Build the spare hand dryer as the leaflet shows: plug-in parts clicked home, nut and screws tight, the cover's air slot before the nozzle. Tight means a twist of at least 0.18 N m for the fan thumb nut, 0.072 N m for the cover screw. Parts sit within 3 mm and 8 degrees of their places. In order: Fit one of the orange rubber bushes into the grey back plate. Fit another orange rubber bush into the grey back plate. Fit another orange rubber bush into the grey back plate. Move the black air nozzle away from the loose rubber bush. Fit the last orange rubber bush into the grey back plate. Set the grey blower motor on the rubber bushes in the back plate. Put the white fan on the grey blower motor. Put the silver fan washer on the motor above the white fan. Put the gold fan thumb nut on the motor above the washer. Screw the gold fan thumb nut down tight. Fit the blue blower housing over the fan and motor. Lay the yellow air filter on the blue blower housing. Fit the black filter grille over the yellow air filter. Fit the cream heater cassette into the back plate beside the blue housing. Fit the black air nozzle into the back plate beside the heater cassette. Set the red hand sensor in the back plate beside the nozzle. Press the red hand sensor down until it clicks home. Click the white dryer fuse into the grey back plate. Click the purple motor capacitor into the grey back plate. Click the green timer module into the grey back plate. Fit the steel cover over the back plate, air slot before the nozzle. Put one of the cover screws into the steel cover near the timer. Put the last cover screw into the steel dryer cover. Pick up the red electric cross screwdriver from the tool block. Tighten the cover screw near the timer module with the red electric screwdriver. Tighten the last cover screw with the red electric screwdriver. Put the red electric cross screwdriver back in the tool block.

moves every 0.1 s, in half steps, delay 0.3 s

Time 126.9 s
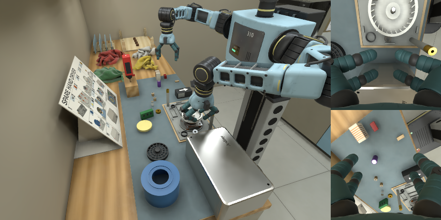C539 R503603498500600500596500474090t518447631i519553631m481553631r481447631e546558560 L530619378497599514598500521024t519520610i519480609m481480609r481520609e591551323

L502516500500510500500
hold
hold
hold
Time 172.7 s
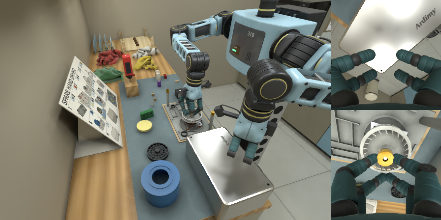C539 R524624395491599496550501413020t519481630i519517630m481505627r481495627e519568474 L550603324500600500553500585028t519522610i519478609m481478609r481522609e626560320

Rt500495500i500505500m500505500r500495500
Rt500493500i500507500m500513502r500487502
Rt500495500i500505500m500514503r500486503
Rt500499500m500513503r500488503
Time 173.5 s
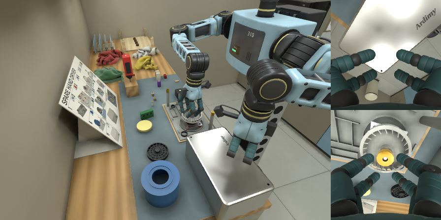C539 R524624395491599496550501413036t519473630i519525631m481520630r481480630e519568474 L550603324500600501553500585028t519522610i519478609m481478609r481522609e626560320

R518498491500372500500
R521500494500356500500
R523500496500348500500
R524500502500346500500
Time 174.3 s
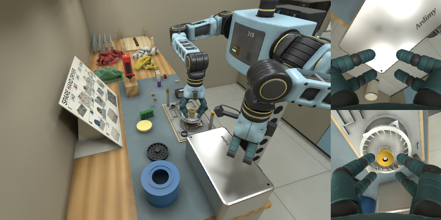C539 R528624393500600490600501503035t519475631i519526631m481525631r481475631e518568474 L550603324500600501553500585028t519522610i519478609m481478609r481522609e626560320

R512498521500344500500
R508498524500344500500
R505500525502344500500
R500500524500346500500
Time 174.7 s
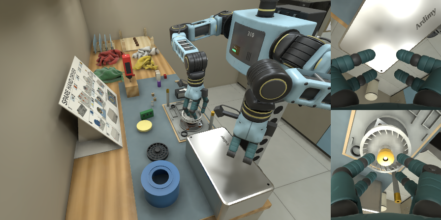C539 R531624395507600494563500578035t519475631i519526631m481525631r481475631e518568474 L550603324500600501553500585028t519522610i519478609m481478609r481522609e626560320

R496500524500346500500
R490498521500346498500
R486498520502346500500
R483498515502346500500
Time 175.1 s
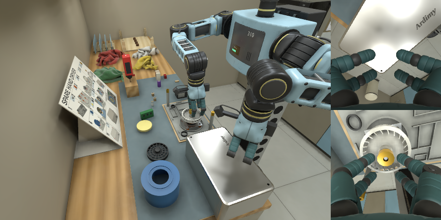C539 R532624398509600502481499598035t519475631i519526631m481525631r481475631e519567473 L550603324500600501553500585028t519522610i519478609m481478609r481522609e626560320

R479498512500346500500
R480498507500346500500
R479498502500346500500
R480498496502346500500
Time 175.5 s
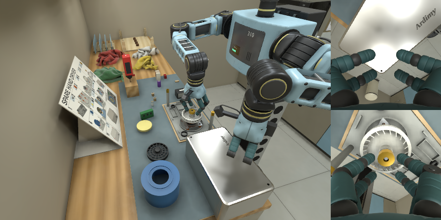C539 R530624401504600509413499549035t519475631i519526631m481525631r481475631e519565473 L550603324500600501553500585028t519522610i519478609m481478609r481522609e626560320

R481498492502346500500
R484500489502346500500
R486498485500348500500
R492498486500364500500
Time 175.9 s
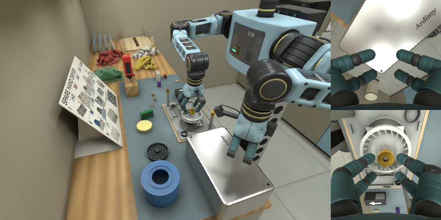C539 R526624402496599509406499466035t519475631i519526631m481525631r481475631e519563473 L550603324500600501553500585028t519522610i519478609m481478609r481522609e626560320

R496498487500388500500t500506499i500495500m500495500r500505500
R500500492500426500500i500490500m500490500
Rt500505500m500496500r500505500
Rt500499500i500496500m500496500r500505500
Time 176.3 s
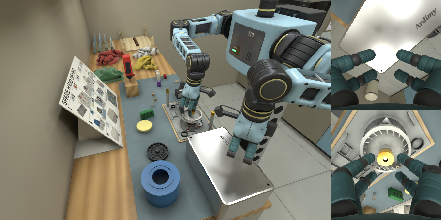C539 R523624399490599503471500404034t519475631i519525631m481525631r481475631e519562473 L550603324500600501553500585028t519522610i519478609m481478609r481522609e626560320

Ri500502500m500497500r500505500
Rt500507498i500491497m500492497r500508497
Rt500521492i500471486m500474487r500526487
R501498504t500531484i500457472m500461473r500538473
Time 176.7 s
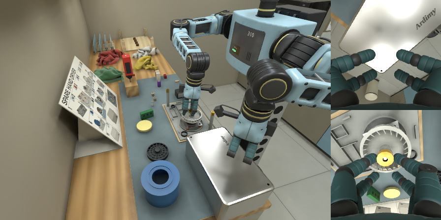C539 R523624398490599501494500400025t519479631i519520631m481519631r481480631e519562473 L550603324500600501553500585028t519522610i519478609m481478609r481522609e626560320

R501498504500504500500t500531482i500455468m500466474r500534474
R503498507500528500500t499529485i500457471m500473481r500527481
R504498511500560500500t499527486i500459473m500475482r500525482e503512493
R507498516500598500500t500526487i500460474m500476483r500525483e503512494 Le498500500
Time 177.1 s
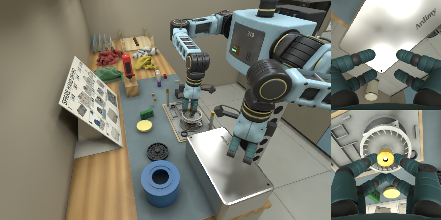C539 R523624398490599501494500400020t519481630i519518630m481505625r481495626e519562473 L550603324500600501553500585028t519522610i519478609m481478609r481522609e626560320

R508498520500626500500t500525488i500461475m500477484r500524484
R513500519500644500500i500461476m500477485r500523485
R517498517500652500500t500525489i500462477m500478485
R520498514500654500500t501524489
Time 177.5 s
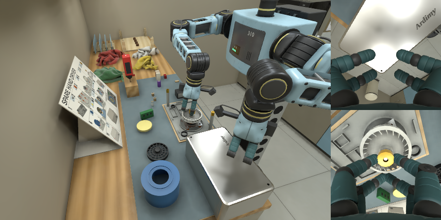C539 R523624399490599503469500405019t518482630i519518630m481504625r481495626e519563473 L550603324500600501553500585028t519522610i519478609m481478609r481522609e626560320

R522498510500656500500i500463478m500478486r500522486
R524498504500654500500
R524498500500654502500t500523490i500464479m500480487r500521487
R523500494500654502500
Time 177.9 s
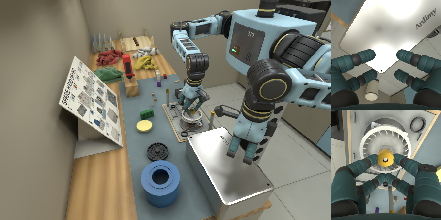C539 R526624401496599509409500458020t518482630i519518630m481504626r481495626e519564473 L550603324500600501553500585028t519522610i519478609m481478609r481522609e626560320

R522500490500654502500i500465480m500481487r500520487
R519498487498656500500t500522490m500481488r500520488
R515498485498656500500t500522491i500465481
R510498481498654500500t500521491r500519489
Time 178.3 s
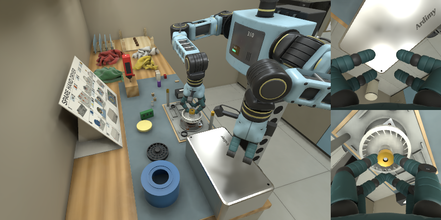C539 R530624401504599509414499551020t518482630i519518630m481504626r481494626e519566473 L550603324500600500553500585028t519522610i519478609m481478609r481522609e626560320

R506500479498654500500
R502500480498654500500i499466481m500482489
R496500479498654500500
R491498482500654500500t501520492i499467482m500483490r500518489
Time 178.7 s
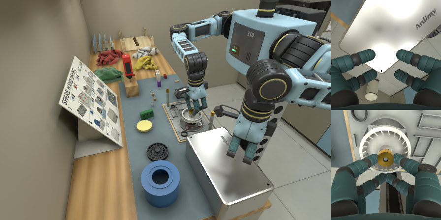C539 R532624399509600503473499596020t518482630i519518631m481504626r481494626e519567473 L550603324500600501553500585028t519522610i519478609m481478609r481522609e626561320

R487498483500654502500i499467483r500517490e502510500
R484498489500654502500i499468483e500506502
R481498492498654502500i499468483m500484490
R480500498498654502500
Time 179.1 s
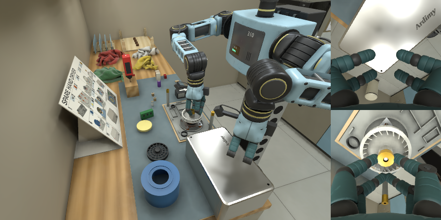C539 R531624395508600495555500583020t518482630i519518631m481505626r481494626e519568474 L550603324500600500553500585028t519522610i519478609m481478609r481522609e626561320

R479498502498656502500t500519492i499469484m500485491r500516491
R480500507498656502500
R482500511498652500500
R485500514498636500500
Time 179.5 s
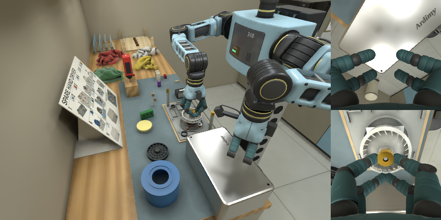C539 R528624393501600491599500512020t519482630i519518631m481505626r481494626e518569475 L550603324500600501553500585028t519522610i519478609m481478609r481522609e626561320

R490498512500612500500
R494498509500574500500
hold
hold
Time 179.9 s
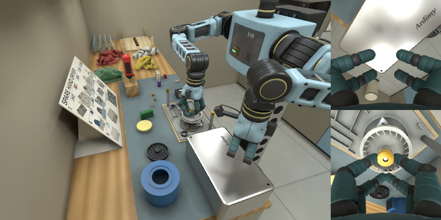C539 R525624394493599492575500434020t519482630i519518631m481505626r481494627e518569474 L550603324500600501553500585028t519522610i519478609m481478609r481522609e626561320

hold
hold
hold
Rt500510497i500483494m500492496r500508496
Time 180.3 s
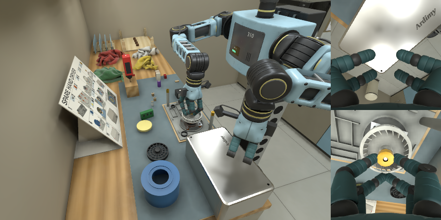C539 R524624395491599495550500414020t519482630i519518631m481505626r481494627e519569474 L550603324500600501553500585028t519522610i519478609m481478609r481522609e626561320

Rt500501500i500499500m500501500r500501500
Rt500498500i500502500m500502500r500498500
Rt500496500i500504500m500504500r500496500
Rt500494500i500506500m500511502r500489502
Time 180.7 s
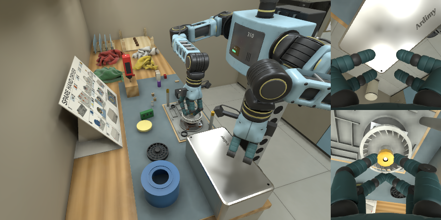C539 R524624395491599495550500414020t519481630i519518631m481505626r481494627e519569474 L550603324500600501553500585028t519522610i519478609m481478609r481522609e626561320

Rt500493500i500506500m500514503r500486503
Rt500498500i500504500m500513503r500487503
Rm500509502r500491502
R502500502500486500500m500506502
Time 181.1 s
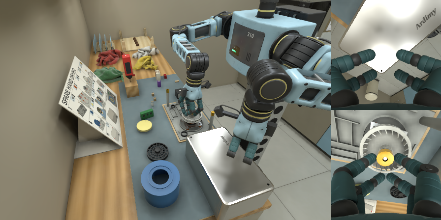C539 R524624395491599495550500414029t519477631i519522631m481510627r481489627e519569474 L550603324500600501553500585028t519522610i519478609m481478609r481522609e626561320

R504500499500460500500r500497501
R509500496500424500500
R514498492500392500500
R518498493500370500500m500501500r500499500
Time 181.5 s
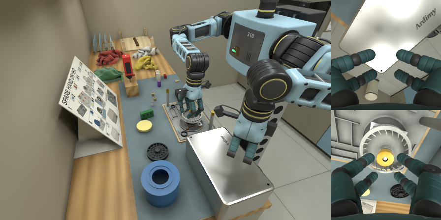C539 R524624395491599495551500414035t519474631i519526631m481523630r481477630e519569474 L550603324500600501553500585028t519522610i519478609m481478609r481522609e626561320

R521498494500360500500
R521498498500356500500
R522498502500354500500
R521500506500354500500
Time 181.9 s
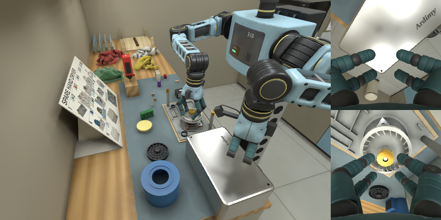C539 R525624394495600492587500450035t519474631i519526631m481525631r481475631e518569474 L550603324500600501553500585028t519522610i519478609m481478609r481522609e626561320

R520500512500354500500
R519500516500354500500
R517498517500354500500
R512498521500354500500
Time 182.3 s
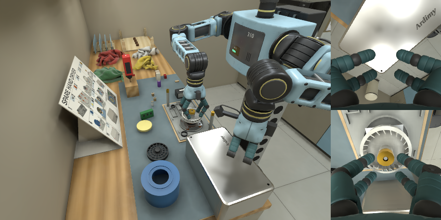C539 R529624393503600491593500538035t519474631i519526631m481525631r481475631e518568474 L550603324500600501553500585028t519522610i519478609m481478609r481522609e626561320

R508498522500354500500
R504498523500354500500
R502498523500354498500
R498500524502354498500
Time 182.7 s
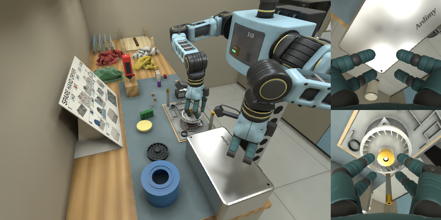C539 R532624395508600496545500589035t519474631i519526631m481525631r481475631e519568474 L550603324500600501553500585028t519522610i519478609m481478609r481522609e626561320

R492500521502354500500
R488498520500354500500
R485498515500354500500
R483498513500354500500
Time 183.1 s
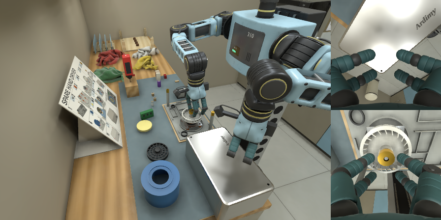C539 R532624399509600504466500594035t519474631i519526631m481525631r481475631e519567473 L550603324500600501553500585028t519522610i519478609m481478609r481522609e626561320

R480498508500354500500
R481498505502352500500
R480498500502354500500
R483498495502354500500
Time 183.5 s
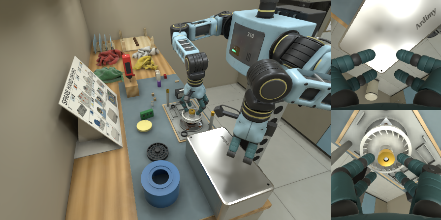C539 R529624401503600509408499539035t519474631i519526631m481525631r481475631e519566473 L550603324500600501553500585028t519522610i519478609m481478609r481522609e626561320

R483500491500354498500
R486500489500364500500
R490498490500380500500
R493498493500412500500t500510500i500490500m500495500r500510500
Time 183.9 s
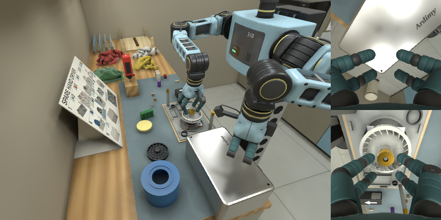C539 R526624401495599509409499460035t519474631i519526631m481525631r481475631e519564472 L550603324500600501553500585028t519522610i519478609m481478609r481522609e626561320

R498498498500448500500
Rt500504500i500495500m500495500r500505500
Rt499499500m500495500r500504500
Rm500495500
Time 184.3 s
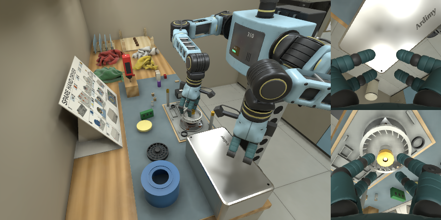C539 R523624399490599504460500408026t519479631i519522631m481523631r481479631e519563473 L550603324500600501553500585028t519522610i519478609m481478609r481522609e626561320

Rt500506498i500491497m500493498r500507498
Rt500517494i500476490m500479491r500521490
R502498502t500525488i500464480m500468481r500532480
R501498504500514500500t500525488i500464479r500527482
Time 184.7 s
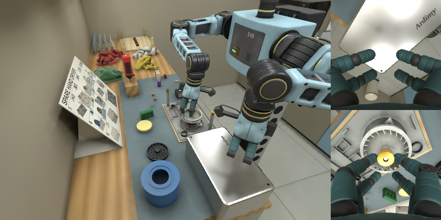C539 R523624399490599504465500406025t518479631i519520632m481518631r481484631e519562473 L550603324500600501553500585028t519522610i519478609m481478609r481522609e626561320

R503498507500542500500t500522490i500467482m500482489r500518489
R508500512500576500500t500520491i500469483m500484490r500516490
R512500514500610500500t500519492i500470485m500485492r500515492
R515500515500632500500t500518492i500471485m500486492r500514492
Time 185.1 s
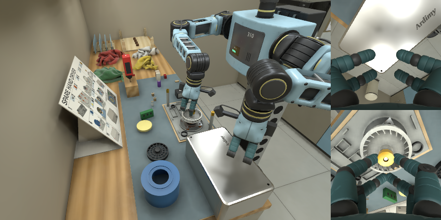C539 R523624399490599504462500408019t519483630i519518631m481506626r481496626e519563473 L550603324500600500553500585028t519522610i519478609m481478609r481522609e626561320

R520498514500642500500i500471486
R521498510500646502500t500518493m500487493
R523498506500648502500i499472487r500513493
R524500502500648502500
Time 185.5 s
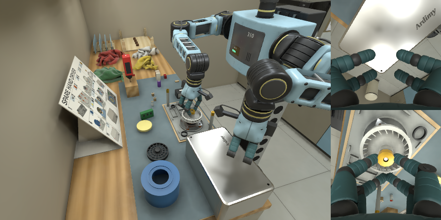C539 R525624401493599508423500437019t518482630i519518631m481506627r481496626e519563472 L550603324500600501553500585028t519522610i519478609m481478609r481522609e626561320

R523500496498648500500t500517493i499473487e502522502
R521500494498648500500i499473487m500488493r500512493e500520502 Le498496500
R518498489498648500500i499473487
R515500486500648502500i499473487
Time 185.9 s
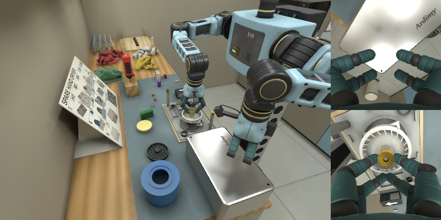C539 R528624402501599510401499513020t518482630i519518631m481507627r481496626e519565472 L550603324500600501553500585028t519522610i519478609m481478609r481522609e626561320

R511498484500648500500
R508498481500648500500
R504498480498648500500
R499500482498648502500i499473488m500488494
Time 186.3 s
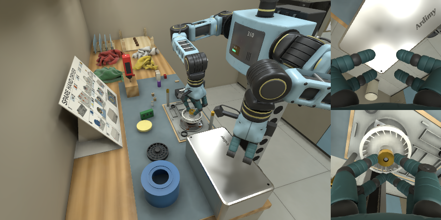C539 R531624400508600505452499587020t518482630i519518631m481507627r481496626e519567473 L550603324500600501553500585028t519522610i519478609m481478609r481522609e626561320

R495500481498648502500i499473488
R491498484498648502500i499473488
R488498486498648500500i498473487
R484498489498648500500t501516494i498473487r500512494
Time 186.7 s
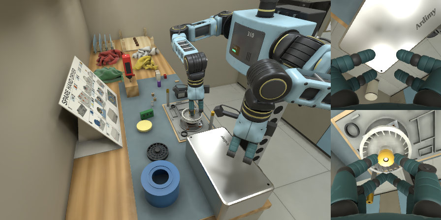C539 R532625396509600497532500595020t518482630i519518631m481507627r481496626e519568474 L550603324500600500553500585028t519522610i519478609m481478609r481522609e626561320

R483498493498648500500i498473487
R480498498500648500500i498473488
R481500503500648500500i498473488e503508496
R483500505500640502500i498474488m500489494r500511494
